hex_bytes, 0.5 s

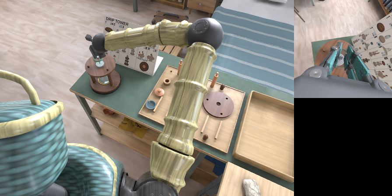R -309 800 831, -37 77 52, 82 0 57, 18. Camera 1065, -2 84 55, 100 2 0

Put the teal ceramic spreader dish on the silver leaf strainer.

8AB80D6F880A7F27F6D72
